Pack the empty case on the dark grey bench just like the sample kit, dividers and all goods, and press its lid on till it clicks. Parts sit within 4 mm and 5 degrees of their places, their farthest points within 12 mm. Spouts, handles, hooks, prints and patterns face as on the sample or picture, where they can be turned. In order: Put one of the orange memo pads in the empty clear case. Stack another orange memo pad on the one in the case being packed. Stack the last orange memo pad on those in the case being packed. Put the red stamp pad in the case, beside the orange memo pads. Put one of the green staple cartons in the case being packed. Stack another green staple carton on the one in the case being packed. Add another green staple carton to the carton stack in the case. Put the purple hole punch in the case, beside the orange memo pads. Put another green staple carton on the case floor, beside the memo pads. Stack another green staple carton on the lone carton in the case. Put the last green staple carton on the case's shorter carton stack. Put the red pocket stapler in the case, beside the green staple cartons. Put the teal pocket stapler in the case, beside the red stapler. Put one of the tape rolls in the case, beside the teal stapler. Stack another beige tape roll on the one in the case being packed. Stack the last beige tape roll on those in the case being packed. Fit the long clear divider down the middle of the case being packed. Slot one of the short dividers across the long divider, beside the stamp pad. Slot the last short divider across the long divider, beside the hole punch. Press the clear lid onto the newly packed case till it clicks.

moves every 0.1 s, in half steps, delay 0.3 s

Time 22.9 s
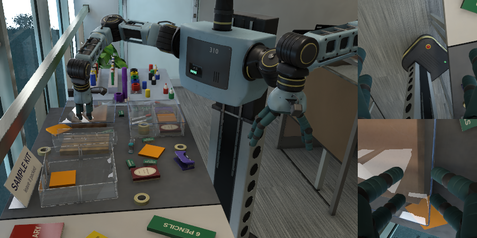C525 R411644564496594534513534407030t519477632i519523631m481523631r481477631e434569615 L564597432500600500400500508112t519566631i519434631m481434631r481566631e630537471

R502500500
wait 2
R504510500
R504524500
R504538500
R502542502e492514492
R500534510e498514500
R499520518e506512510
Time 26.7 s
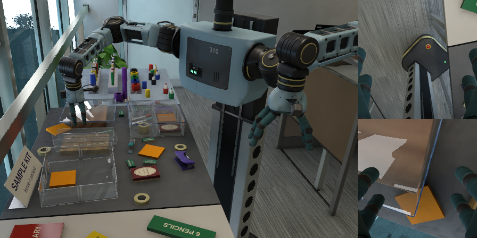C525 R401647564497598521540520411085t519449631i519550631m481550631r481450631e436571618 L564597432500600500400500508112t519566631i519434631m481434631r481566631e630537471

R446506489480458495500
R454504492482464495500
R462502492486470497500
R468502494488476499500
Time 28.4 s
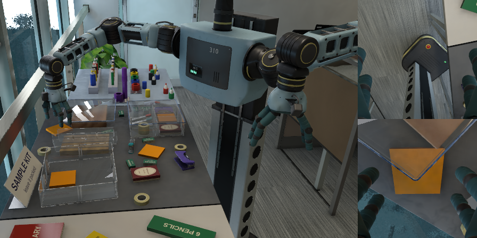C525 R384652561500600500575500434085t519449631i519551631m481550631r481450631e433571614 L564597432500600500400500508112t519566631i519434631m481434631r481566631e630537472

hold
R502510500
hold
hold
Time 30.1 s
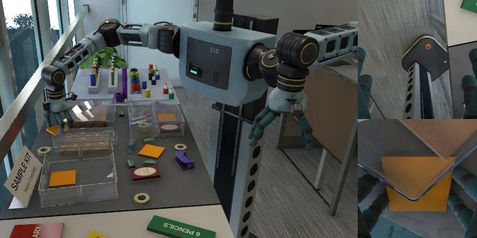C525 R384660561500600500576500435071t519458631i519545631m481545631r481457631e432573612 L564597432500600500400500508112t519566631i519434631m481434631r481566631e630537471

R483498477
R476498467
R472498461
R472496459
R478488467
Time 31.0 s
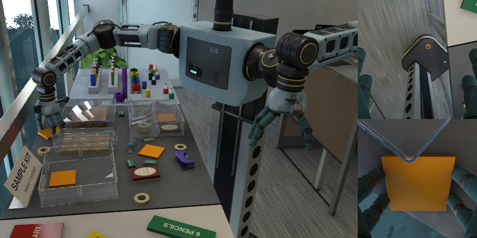C525 R378658552500600500576500435071t519458631i519545631m481544631r481457631e428573602 L564597432500600500400500508112t519566631i519434631m481434631r481566631e630537472

R506414494
R513434479500506500500e500476498
R522454459500510500500
R535476432500516500500
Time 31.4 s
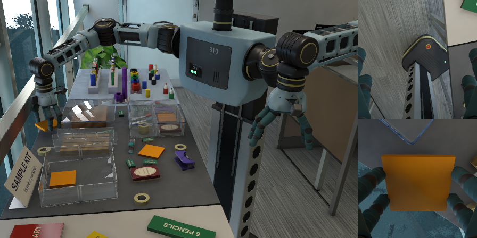C525 R378646551499600500575501434071t519458631i519545631m481544631r481457631e429570604 L564597433500600500400500508112t519566631i519434631m481434631r481566631e630537472

R547488406500522500500
R560494381500526500500
R567498365498530500500
R573498355498534500500e485492403
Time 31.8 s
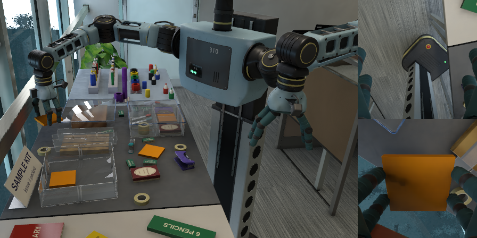C525 R382641542499600500570501429071t519458631i519545631m481544631r481457631e428567601 L564597432500600500400500508112t519566631i519434631m481434631r481566631e630537472

R575500352498534500500e489492391
R575498350498534500500e496490380
R575500350498534498500
R575498350498534500500
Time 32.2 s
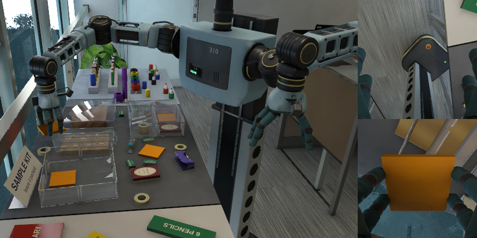C525 R392641520499600500557501418071t519458631i519545631m481544631r481457631e425566587 L564597432500600500400500508112t519566631i519434631m481434631r481566631e630537472

R575498352498534500500
R571498361498532500500
R564500377498530500500e538512386
R553510400498524500500e539512402
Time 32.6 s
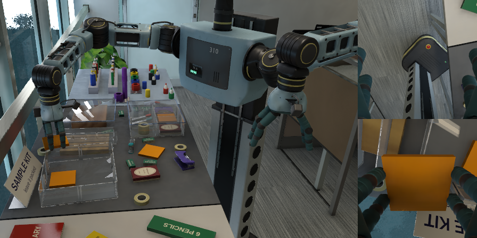C525 R404641496499600501541501409071t519458631i519545631m481544631r481457631e426566567 L564597432500600500400500508112t519566631i519434631m481434631r481566631e630537472

R540520424498518500500e536518424
R524530451498512500500
R513534473
R504526490
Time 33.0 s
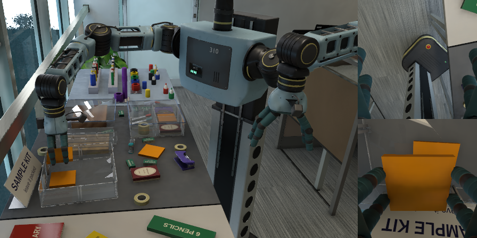C525 R413642478500600501527501404071t519458631i519545631m481544631r481457631e432568550 L564597432500600500400500508112t519566631i519434631m481434631r481566631e630537472

R502514498
hold
hold
hold
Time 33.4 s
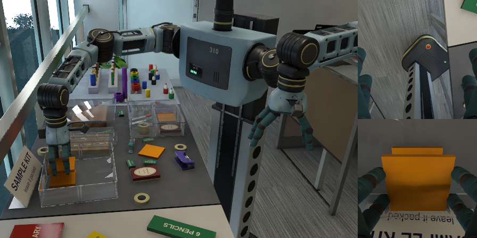C525 R414647475500600500524500403071t519458631i519545631m481544631r481457631e434571546 L564597432500600500400500508112t519566631i519434631m481434631r481566631e630537472

hold
hold
R500498504
hold
R500498504
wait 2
R500510504
R498524504
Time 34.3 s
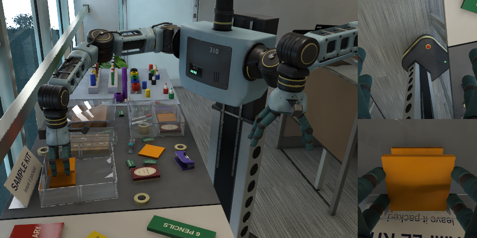C525 R414647475500600500524500403071t519458631i519545631m481544631r481457631e434571546 L564597432500600500400500508112t519566631i519434631m481434631r481566631e630537472

R498540504
R498550504
R500548504
R500536504
hold
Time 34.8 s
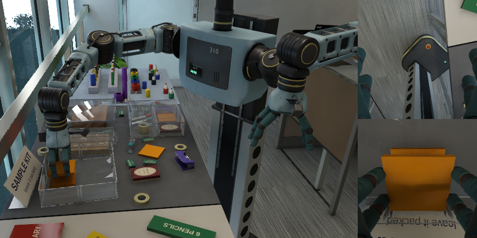C525 R414651475500600500524500403071t519458631i519545631m481544631r481457631e435574545 L564597432500600500400500508112t519566631i519434631m481434631r481566631e630537472

R500508502
hold
hold
hold
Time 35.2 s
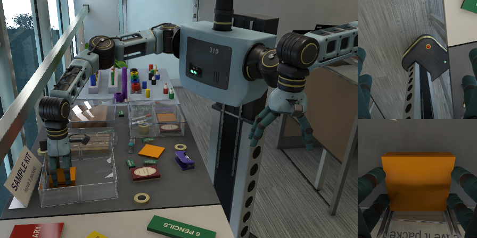C525 R414656475500600500524500403071t519458631i519545631m481544631r481457631e435577545 L564597432500600500400500508112t519566631i519434631m481434631r481566631e630537472

Rt500507500i500489500m500489500r500511500
Rt500502500i500496500m500496500r500504500
Rt500499500i500501500m500501500r500499500
Rt500497500i500503500m500503500r500497500
Rt500495500i500505500m500505500r500495500
hold
Ri500501500m500501500
hold
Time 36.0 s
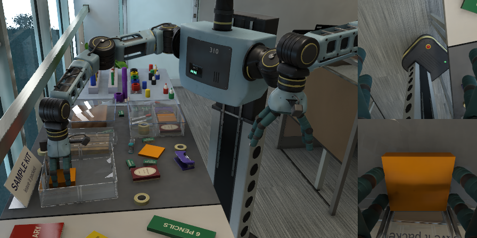C525 R414657475500600500524500403075t519455631i519547631m481547631r481455631e435577545 L564597432500600500400500508112t519566631i519434631m481434631r481566631e630537472

R500498504
R500488504
R500472504
R502448502
R502430502e492460510
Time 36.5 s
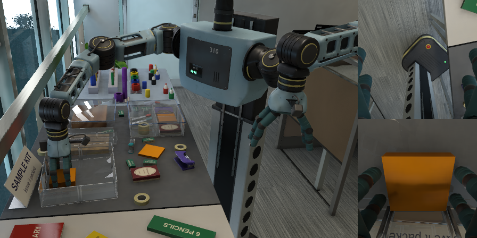C525 R414656475500600500524500403081t519452631i519549631m481549631r481452631e435577545 L564597432500600500400500508112t519566631i519434631m481434631r481566631e630537472

R506422504e491454514
R509430510500502500500e489458515
R523448521500506500500e487460529
R540470532500510500500e482468539
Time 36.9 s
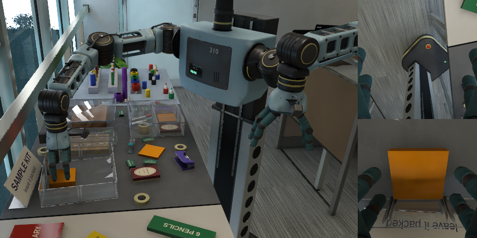C525 R414647475500600500524500403081t519452631i519549631m481549631r481452631e434572547 L564598432500600500400500508112t519566631i519434631m481434631r481566631e630538472

R566486549500516500500e477468555
R589492566500522498500
R610498582500526498500
R622500592500530498500
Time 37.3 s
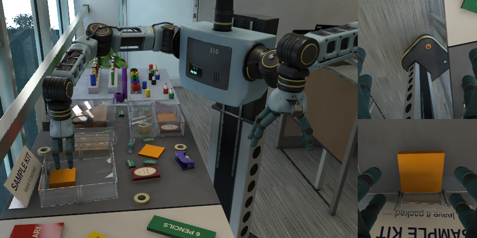C525 R419641479499600500520500402081t519452631i519549631m481549631r481452631e431566552 L564597432500600500400500508112t519566631i519434631m481434631r481566631e630537472

R629500598502532498500e485474565
R633500599500532498500e489476558
R635500599502532498500e494478544
R635500601502532498500e496484536
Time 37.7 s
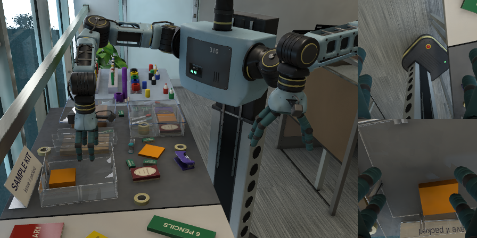C525 R437641492499600499505499400081t519452631i519549631m481549631r481452631e427561564 L564597432500600500400500508112t519566631i519434631m481434631r481566631e630537472

R635500601502534498500e499484524
R631502599500532498500
R620502588500530498500
R602506577500524496500
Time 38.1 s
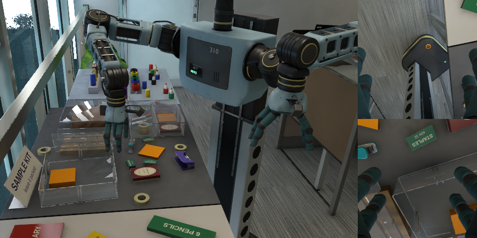C525 R458641507498600500487499401081t519452631i519549631m481549631r481452631e427558571 L564597432500600500400500508112t519566631i519434631m481434631r481566631e630537472

R583520562502520496500
R564536549502516498500
R542544532
R523542519
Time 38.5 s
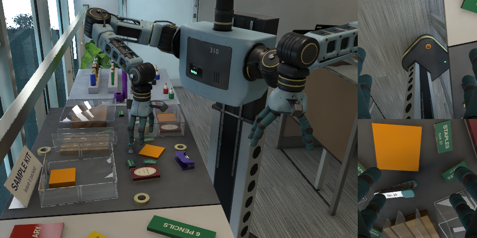C525 R475642519499600499473499404081t519452631i519549631m481549631r481452631e427557571 L564597432500600500400500508112t519566631i519434631m481434631r481566631e630537471

R511528511
R504516506
hold
hold
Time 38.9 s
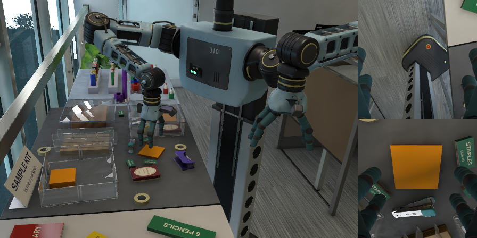C525 R480648523499600500469500405081t519452631i519549631m481549631r481452631e427561567 L564597432500600500400500508112t519566631i519434631m481434631r481566631e630537471

hold
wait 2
R500510500t500498500i500501500m500502500r500498500e500500494
R500524500e498508492
R502544500t500498500e501522482
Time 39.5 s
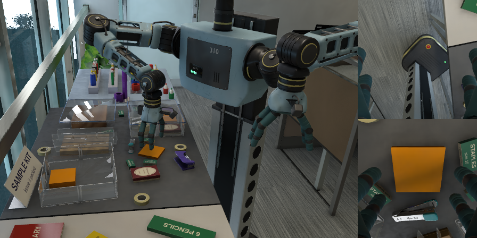C525 R480649523499600500469500405081t519452631i519549631m481549631r481452631e427562566 L564597432500600500400500508112t519566631i519434631m481434631r481566631e630537472

R502556500500502498500i500501500e501530482
R502552500
R500540502
R500524502498500500500
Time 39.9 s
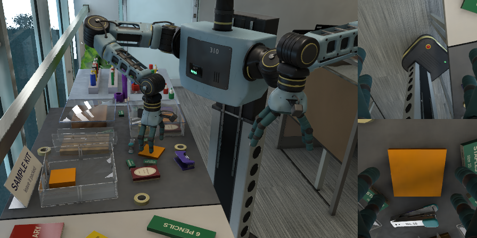C525 R480654523500600500469500405083t519450631i519550631m481550631r481450631e427564564 L564597432500600500400500508112t519566631i519434631m481434631r481566631e630537472

hold
hold
hold
hold
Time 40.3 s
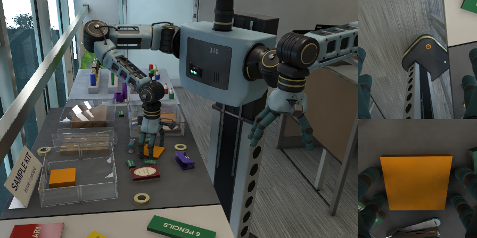C525 R480660522500600500468500405084t519450631i519550631m481550631r481450631e427568563 L564597432500600500400500508112t519566631i519434631m481434631r481566631e630537472

Rt500505500i500495500m500495500r500505500
hold
Rt500505500i500495500m500495500
Rt500505500i500495500m500495500r500505500
Rt500505500i500495500m500495500r500505500
Rt500500501i500499500m500495500r500505500
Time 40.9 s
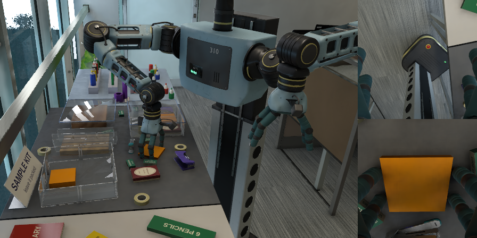C525 R481660522500600500468500405075t519454631i519546631m481546631r481453631e427568563 L564597432500600500400500508112t519566631i519434631m481434631r481566631e630537472

Rt500502500i500497500m500497500r500503500
Rt500506500i500491500m500492500r500508500
Rt500510499i500485500m500486500r500513500
Rt500510500i500484500m500485500r500515500
R500494502
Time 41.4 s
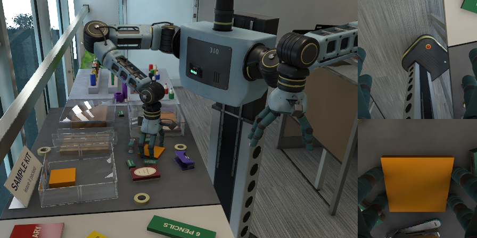C525 R480660522500600500468500405073t519455631i519545631m481545631r481455631e427568563 L564597432500600500400500508112t519566631i519434631m481434631r481566631e630537472

R500484502
R500464502
R500442502
R498426502
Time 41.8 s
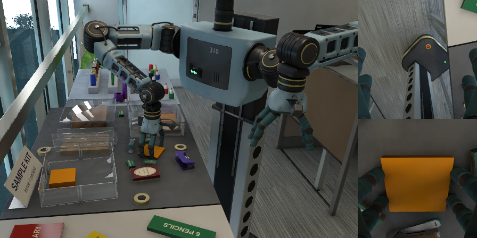C525 R480659522500600500468500405071t519457631i519544631m481544631r481456631e427567563 L564597432500600500400500508112t519566631i519434631m481434631r481566631e630537472

R494416498500498500500
R481422489500496500500
R463438476500490500500e503462526
R442458459500486500500
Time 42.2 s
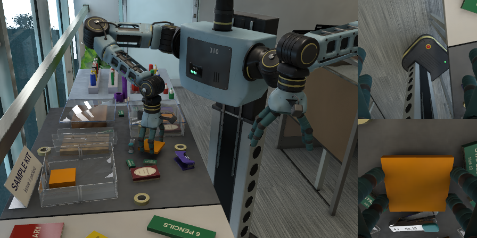C525 R480651522500600500468500405071t519457631i519544631m481544631r481456631e427562567 L564597432500600500400500508112t519566631i519434631m481434631r481566631e630537472

R423478444500480500500
R403490431500478500500
R388496422500474502500
R378498416500470502500e501508486
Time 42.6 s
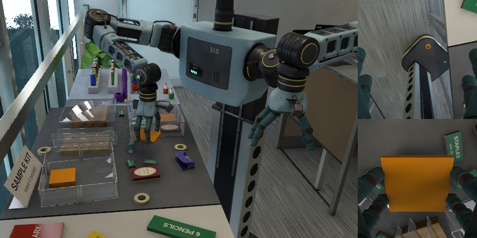C525 R474641518500600500473500404071t519457631i519544631m481544631r481456631e427557571 L564597432500600500400500508112t519566631i519434631m481434631r481566631e630537471

R374500412500468502500e503508472
R370500408498468502500e506512460
R370498408498468502500e508516450
R370498408498468502500e511522444
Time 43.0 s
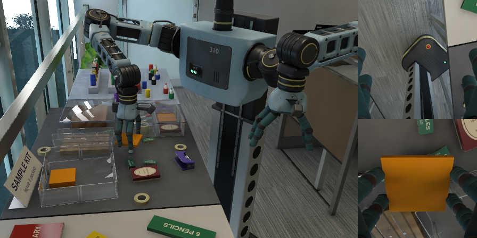C525 R457641506501600500488500401071t519457631i519544631m481544631r481456631e427558570 L564597432500600500400500508112t519566631i519434631m481434631r481566631e630537472

R370498410498468502500e515528435
R378500414498470502500e520534429
R390500422498474502500e526530427
R409506435498478502500
